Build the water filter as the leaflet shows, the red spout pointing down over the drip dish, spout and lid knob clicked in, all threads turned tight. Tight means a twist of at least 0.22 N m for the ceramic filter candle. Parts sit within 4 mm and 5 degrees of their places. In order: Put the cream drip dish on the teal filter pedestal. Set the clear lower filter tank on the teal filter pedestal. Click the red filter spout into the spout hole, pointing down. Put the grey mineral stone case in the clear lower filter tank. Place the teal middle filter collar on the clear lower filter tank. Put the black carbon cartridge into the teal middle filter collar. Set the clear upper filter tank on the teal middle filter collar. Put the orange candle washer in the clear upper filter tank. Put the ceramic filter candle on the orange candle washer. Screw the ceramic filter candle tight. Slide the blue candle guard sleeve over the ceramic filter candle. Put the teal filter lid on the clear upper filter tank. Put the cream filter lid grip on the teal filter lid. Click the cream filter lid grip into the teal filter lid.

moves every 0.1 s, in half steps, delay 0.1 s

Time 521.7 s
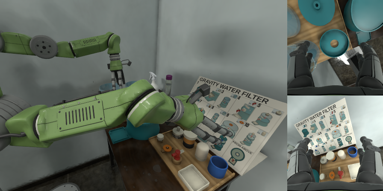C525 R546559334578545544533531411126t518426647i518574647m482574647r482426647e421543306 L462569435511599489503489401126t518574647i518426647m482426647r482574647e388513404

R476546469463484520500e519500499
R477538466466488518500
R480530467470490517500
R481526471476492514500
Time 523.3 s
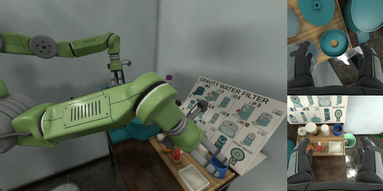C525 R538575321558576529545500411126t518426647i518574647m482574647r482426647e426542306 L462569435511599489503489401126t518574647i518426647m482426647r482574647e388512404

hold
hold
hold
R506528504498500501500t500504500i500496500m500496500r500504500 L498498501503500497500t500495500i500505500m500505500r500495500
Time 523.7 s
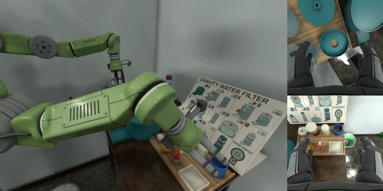C525 R537575321558576529545500411126t518426647i518574647m482574647r482426647e425542306 L462569435511599489503489401126t518574647i518426647m482426647r482574647e388512404

R512556508497500503500t500510500i500490500m500490500r500510500 L500498500506500493500t500490500i500510500m500510500r500490500
R515566509490500506500t500512500i500489500m500488500r500511500 L503500501512498486500t500488500i500512500m500512500r500488500
R514560507486500508500t500510500i500489500m500489500r500511500 L503502503516496480500t500490500i500511500m500511500r500489500
R511548506498500501500t500507500i500489500m500489500r500511500 L503502503520496474500t500493500i500511500m500511500r500489500
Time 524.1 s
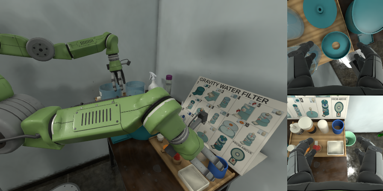C525 R540586322555580525545497411109t518437647i518563647m482562647r482437647e428543306 L463570436518598496503495400109t518562647i518438647m482438647r482562647e385515402

R506538504512500493500t500505500i500496500m500496500r500504500 L504500505523496471500t500495500i500511500m500511500r500489500
R502520499t500505500i500496500m500496500r500504500 L503500503525496470500t500495500i500511500m500511500r500489500
R497506499505502496500t500500501i500494500m500494500r500506500 L505500502525496470500t500494500i500511500m500511500r500489500
Rt500514501i500470498m500470498r500530498 L506502504525496470500t500493500i500511500m500511500r500489500
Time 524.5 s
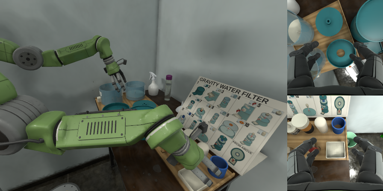C525 R542593323557577528545500411095t518445647i518555647m482555647r482445647e429543306 L465570437538592513507512401088t518555647i518451647m482451647r482549647e375523395

Rt500501500i500499500m500499500r500501500 L507502506525496470500t500492500i500511500m500511500r500489500
Rt500507499i500494500m500495500r500506500 L509504505525496470500t500491500i500512500m500512500r500488500
Rt500495499i500514500m500514500r500486500 L509502505525496470500t500491500i500512500m500512500r500488500
Rt500497499 L507502506526496470500t500491500i500512500m500512500r500488500
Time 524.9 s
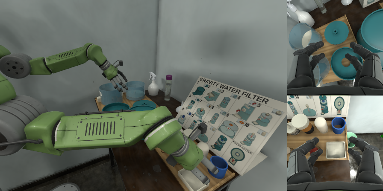C525 R542593323557577528544500410077t518451647i518544647m482544647r482456647e429544306 L468570439555578530514527405064t518544647i518464647m482464647r482536647e365530389

L506502504526496470500t500490500i500511500m500511500r500489500
L507504506525496470500t500488500i500506500m500506500r500494500
L507504506525496470500t500488500i500504500m500504500r500496500
L509502505526496468500t500496499i500508498m500508498r500492498
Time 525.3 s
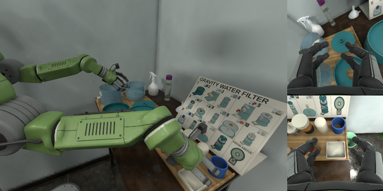C525 R542593323557577528544500410090t518447647i518553647m482552647r482447647e429544306 L470570441568557545524540412039t518531647i518476647m482476647r482524647e356536384

L509502505526496468500t500484494i500526490m500526490r500474490
L509502505526496470500t500497500i500501500m500501500r500499500
L508504508525496470500t500488497i500511496m500511496r500489496
L507504506523496471500t500504502i500486504m500486504r500514504
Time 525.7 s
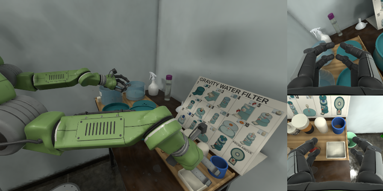C525 R542593323557577528544500410090t518447647i518553647m482553647r482447647e429544306 L473570442577531556537550422016t518520645i518488644m482488644r482512644e352541382

L505502507521498472500r500511503
L498498510515500474500t500506502
L486500514509504479500t500502501
L473500518498508484500
